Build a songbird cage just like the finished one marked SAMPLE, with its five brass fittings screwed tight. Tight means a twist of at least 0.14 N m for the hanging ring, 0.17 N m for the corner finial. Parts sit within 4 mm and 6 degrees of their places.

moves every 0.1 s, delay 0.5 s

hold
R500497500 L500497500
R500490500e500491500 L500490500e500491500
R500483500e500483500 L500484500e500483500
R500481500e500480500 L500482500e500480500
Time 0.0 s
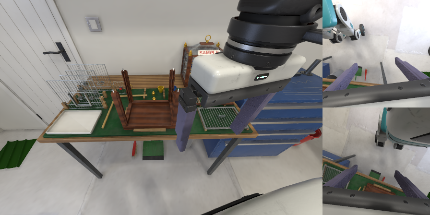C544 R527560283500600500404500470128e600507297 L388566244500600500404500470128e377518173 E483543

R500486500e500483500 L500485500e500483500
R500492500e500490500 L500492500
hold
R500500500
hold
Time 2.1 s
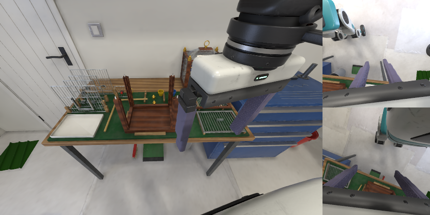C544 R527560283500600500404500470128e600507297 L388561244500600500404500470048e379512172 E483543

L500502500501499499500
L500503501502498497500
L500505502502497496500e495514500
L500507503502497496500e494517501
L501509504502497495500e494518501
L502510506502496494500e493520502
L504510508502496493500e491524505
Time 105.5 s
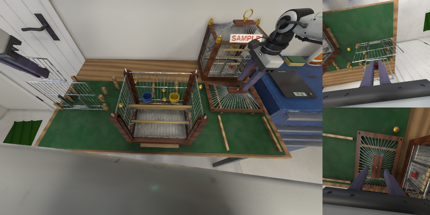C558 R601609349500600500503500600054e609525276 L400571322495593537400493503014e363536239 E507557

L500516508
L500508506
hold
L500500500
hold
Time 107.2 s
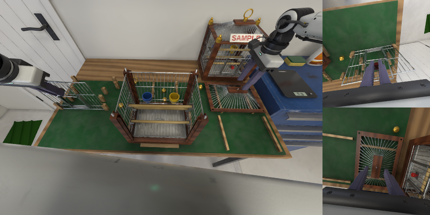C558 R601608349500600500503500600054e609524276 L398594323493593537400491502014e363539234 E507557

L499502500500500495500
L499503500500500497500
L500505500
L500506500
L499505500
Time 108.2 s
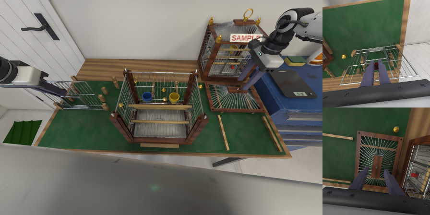C558 R601608349500600500503500600054e609524276 L398597324501593537400500502014e363539232 E507557

hold
L500510500
L500519500e501504500
L499523501
L499524501
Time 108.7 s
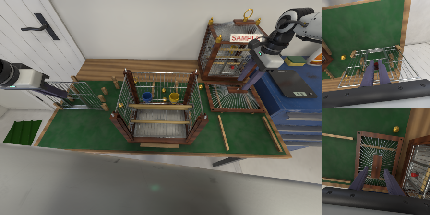C558 R601608349500600500503500600054e609524276 L398598323501593537400500502014e363540231 E507557

L500525500
L500522500500500500500
L500517500
L500511500
L500506500
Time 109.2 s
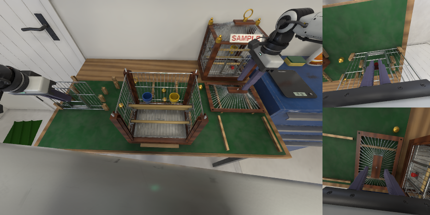C558 R601609349500600500503500600054e609525276 L398607323501593537400501502014e363541232 E507557

L500503500500500500512
L500502500
L500502500
hold
hold
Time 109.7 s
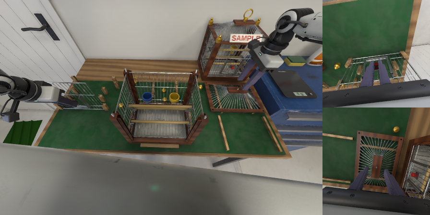C558 R601609349500600500503500600054e609525276 L397616324501593537400500502014e363540233 E507557

hold
hold
hold
hold
L500489496
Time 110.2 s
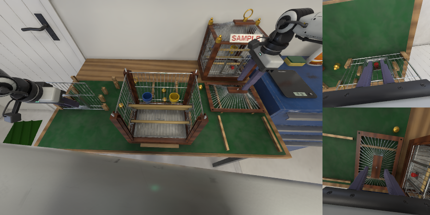C558 R601609349500600500503500600054e609525276 L397617324501593537400501502026e363539233 E507557

L500476492500499500497
L499464493499496500500
L499455496497492499500
L499450498496488499500
L499449499496486499500
L499454501496484499500
L499462502496483499500
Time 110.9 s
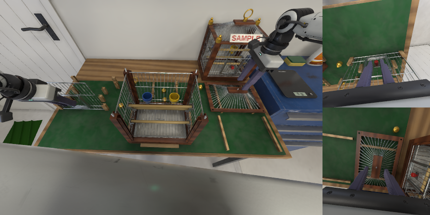C558 R601609349500600500503500600054e609525276 L397610321501593537400500501025e363540231 E507557

L500474504496482498500
L500486505496482498500
L499494506496483497500
L499499506497483497500
L500500506497483497500
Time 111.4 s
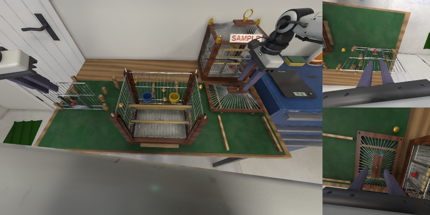C558 R601609349500600500503500600054e609525276 L397585321494595530403502476023e363538236 E507557

L500500505497483497500
L500500505497483497500
L501501506497482498500
L501501506497482498500e505492513
L500500505497483497500e504491510
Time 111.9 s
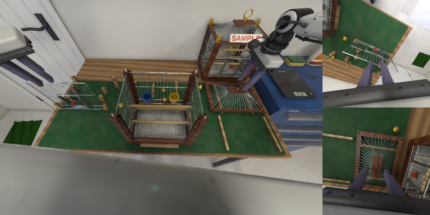C558 R601609349500600500503500600054e609525276 L396579323491597521416504445023e364533247 E507557

L500499504498483496500
L500500503498483496500
L501500503498483497500
L501500503498483497500
L501500502498483496500
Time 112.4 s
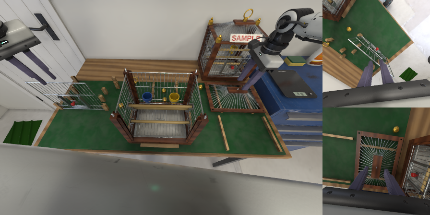C558 R601609349500600500503500600054e609524276 L397579326490599512439503421023e366529254 E507557

L501499501499483496500
L501499501499484496500
L501500500499485496500
L501500500500488497500
L500500500500492498500
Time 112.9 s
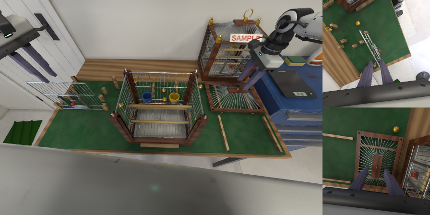C558 R601608349500600500503500600054e609524276 L397579328494600505468503405023e368527258 E507557

L500500500500496499500
hold
hold
hold
L500508499
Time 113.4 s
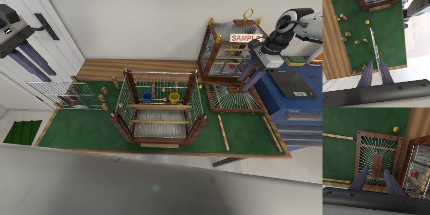C558 R601608349500600500503500600054e609525276 L398579328500600503495503400023e368527259 E507557

L500517499501500501500
L499524499
L500527500
L500528501
L500527501
L500522501
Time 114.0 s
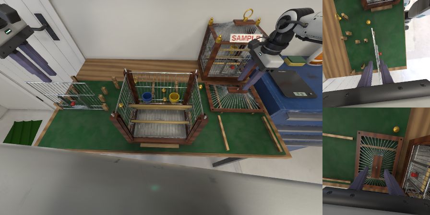C558 R601609349500600500503500600054e609525276 L398580328500600503497503400023e368527259 E507557

L500516501500500500477
L500508500
L500503500
hold
hold
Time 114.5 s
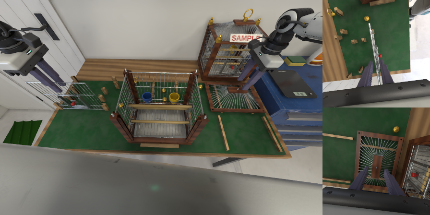C558 R601608349500600500503500600054e609525276 L397594328500600503497503400023e367530257 E507557

L500500500
hold
hold
hold
L500488500
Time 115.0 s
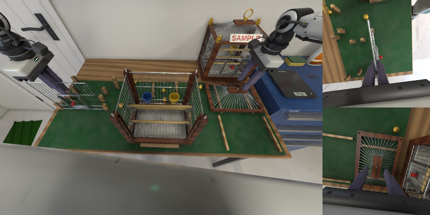C558 R601608349500600500503500600054e609525276 L397599329500600503497503400004e367531257 E507557

L500476500
L501466500
L503462500501500499500e501491500
L510459498503500497500e501490500
L518456496504500495500
L523453494505500494500
L526451494505500493500
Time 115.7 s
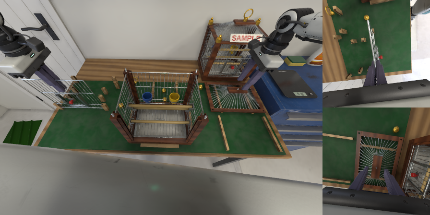C558 R601608349500600500503500600054e609524276 L397594328500600503497503400003e368530257 E507557

L528450494506500493500
L529450494506500493500
L531452492505500493500
L534456491504500494500e507481508
L539462489
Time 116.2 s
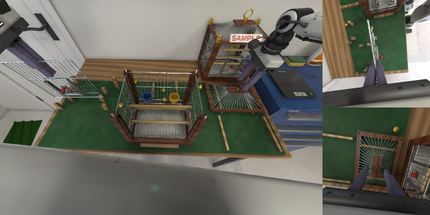C558 R601608349500600500503500600054e609525276 L404571327506599510498510401003e368526256 E507557

L544468486501501499500
L548477484500501500500
L550485483498500502500
L551492482496500504500e525471522
L551497481495500505500e530469522
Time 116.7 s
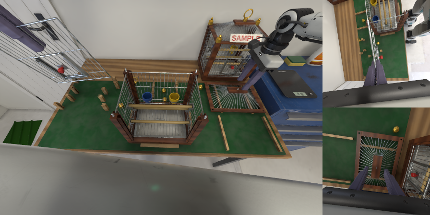C558 R601608349500600500503500600054e609525276 L421545323518596519500520402003e370520259 E507557

L551499481495500505500e534471523
L551500481495500505500e539472523
L552500481495500505500e544472521
L552499481495500505500e548474519
L550498478495501505500e549477515
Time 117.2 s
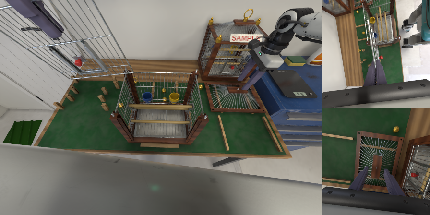C558 R601608349500600500503500600054e609524276 L447534314515597517499517401003e380505270 E507557

L548497475496501505500e549479510
L544494471497500504500e545480504
L539492468497500502500e539483499
L530495472498500501500
R500500500 L520499479
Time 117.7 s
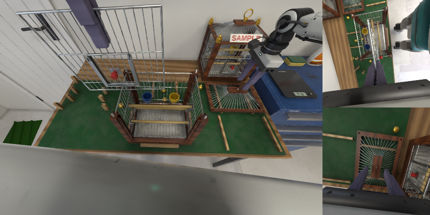C558 R601608349500600500503500600054e609524276 L475534304504600507498507400003e403490282 E507557

L511507488499500500500
L504512495
L500509500
L499503501
hold
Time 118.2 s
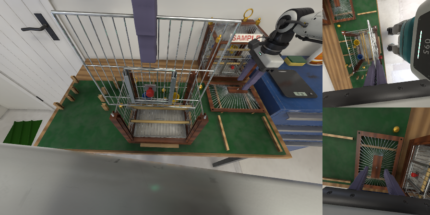C558 R601608349500600500503500600054e609524276 L497532289496600501497501400003e426480284 E507557

hold
hold
L500501500
L500503500
L500504500
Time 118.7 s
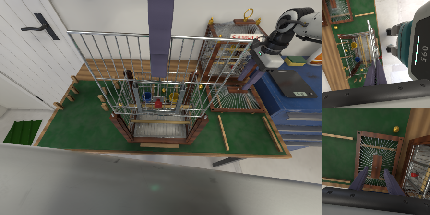C558 R601608349500600500503500600054e609524276 L500536285496600500497500400003e428480285 E507557

L500504501
L501504501
L502503500
L502502499
L502502499
L500503500500500498500
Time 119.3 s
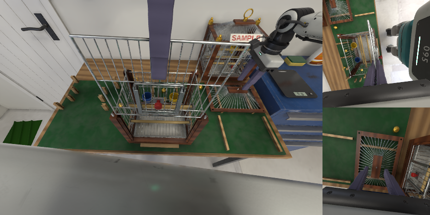C558 R601608349500600500503500600054e609524276 L500537286496600500497500400003e428480285 E507557

L498503500500500497500
L498503500499500497500
L498503500499500498500
L499503500
L499503500
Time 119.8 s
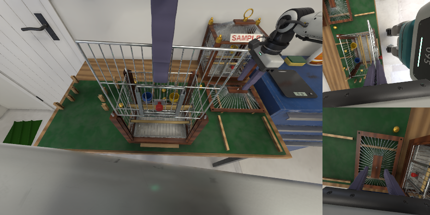C558 R601608349500600500503500600054e609524276 L501539286496600500497500400003e429481286 E507557

L499502500
hold
hold
R500507500 L499505500
R500514500 L499513500
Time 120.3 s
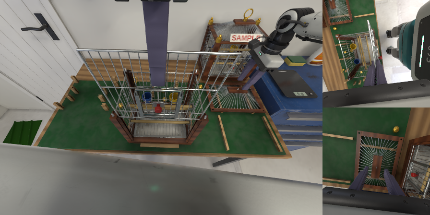C558 R601608349500600500503500600054e609524276 L499541286500600499497499400003e425483286 E507557

R500520500500499500500 L499522500e498503503
R500521501 L499528500
R499519500 L500532500
R499513500501500500460 L500534500
R500506501501500500460 L500534500
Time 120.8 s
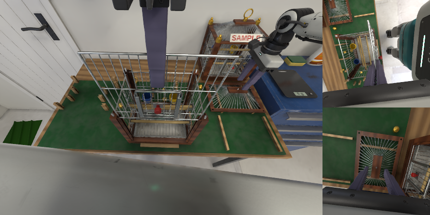C558 R601609349500600500503500600054e609525276 L499543286500600500497500400003e425483287 E507557

R500502500500500500460 L500533500
L500533500501500500500
R500501500500500500460 L500533500e505508507
R500500500500500500490 L500533500e506509507
R500500500500500500490 L500533500e506511508
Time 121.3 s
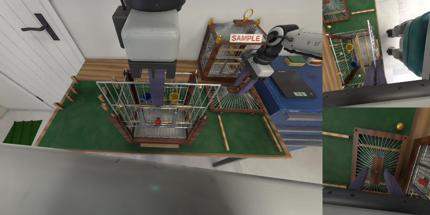C558 R601619349500600500502500600054e608530277 L499559286500600499497499400003e424488291 E507557

R500500500500500500490 L499531500e506511508
L499526500e506509506
L500517500
L500510500
L500505500
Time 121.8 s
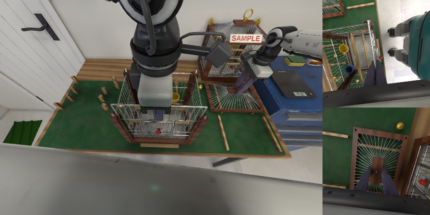C558 R601620349500600500502500600035e608530278 L499578286500600500497500400003e426493295 E507557

L500504500500500500519
L500502500
L500501500
hold
hold
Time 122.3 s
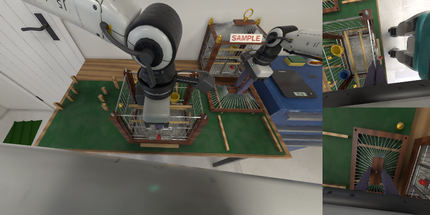C558 R601620349500600500502500600035e608530278 L499590286500600500497500400003e429498298 E507557

hold
hold
hold
R499489500 L500488500
R498476499 L500475500
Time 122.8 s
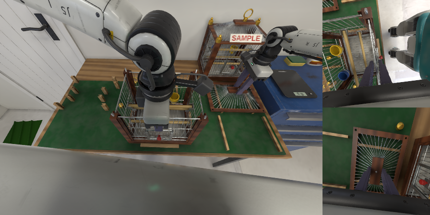C558 R601620349500600500502500600035e608530278 L499591286500600500497500400022e429498299 E507557

R491463497 L500465499
R485456493 L498462499
R481451492 L492469502
R480450492e500473493 L484478505
R480450493e497473494 L471483508
R480451493e495475495 L459484511
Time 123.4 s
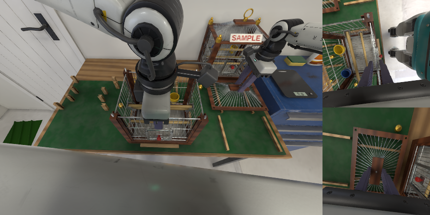C558 R600613349500600500502500600035e609528277 L499584286500600500497500400022e428496297 E507557

R479451492e494477495 L452487513
R478451492e493478496 L449491513e451512479
R476452491e491478496 L448496514e453516476
R473455489e490479497 L447499515e456520475
R467461487e489480497 L446500515e459524474
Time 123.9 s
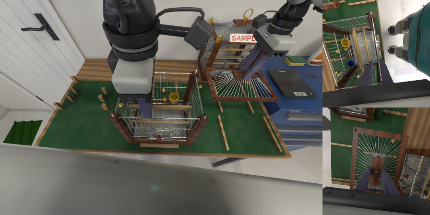C558 R590587345500600501502499600035e610514273 L489570288500600500497500400022e417493292 E507557

R462467485e487481498 L447500514e463524473
R457475483e486484499 L447501514e468525472
R454483482e485486500 L447500515e473524472
R452490481e485488502 L449500515e478523474
R451495481e484489504 L452501514e484520477
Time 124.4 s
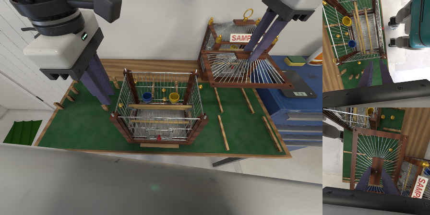C558 R576562340500600500503500600035e606502270 L462566296501600500497500400022e390501280 E507557

R451498481e481490505 L463501510
R450500480e479491505 L475500507
R451501480e477491506 L487500505
R451500481e474491506 L495500502
R450500481
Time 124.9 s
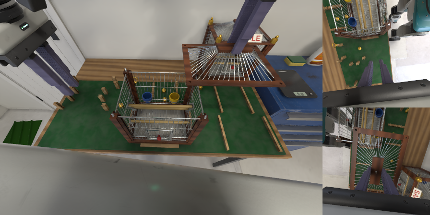C558 R552552330501600501503499600035e598493270 L434566304501600500497500400022e373515264 E507557

R450501481
R452501481
R455502482
R464504485
R476507490
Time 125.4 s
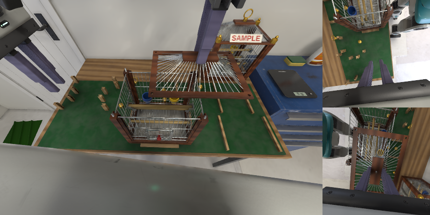C558 R525552319501600500503500600035e586488273 L424566306500600500497500400022e369520259 E507557

R488511495e491500502
R496514499e496501502
R499509500
hold
hold
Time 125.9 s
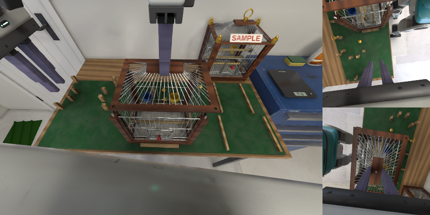C558 R502554310501600500502500600035e570485276 L424566306500600500497500400022e370520259 E507557

hold
R500500501
R500502501
R500503501
R500504501
R500504500
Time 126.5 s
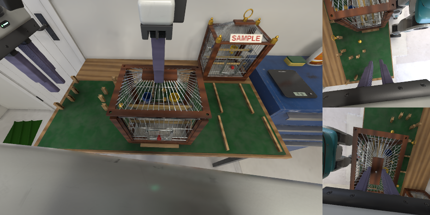C558 R499558309500600500502500600035e567486277 L424567306500600500497500400022e370520259 E507557

R500504500
R500502500
hold
hold
R501502500
